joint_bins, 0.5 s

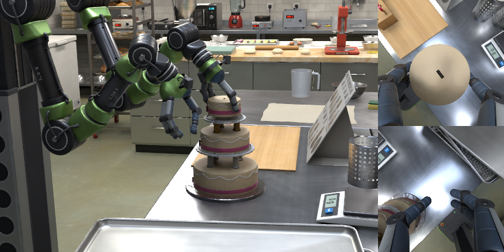R joints 6 8 133 23 -101 129, 520 -252 254, 26 -22 -94, -65 -76 0, 36, tips 0 -27 145, 12 26 147, -12 26 146. L joints -33 24 110 -12 -89 157, 584 -7 271, 28 30 -91, 74 -67 0, 93, tips 0 53 146, 12 -57 147, -12 -56 147. Torso joints 690. Base. Camera 849 -1681 656, -21 94 -26, 98 21 -2

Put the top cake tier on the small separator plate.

128 128 128 128 128 128 74 128 128 128 128 128 128 128 128 128 129 125 126 128 132 129 157 128 128 128 128 128 128 128 128 128 128 128 128 128
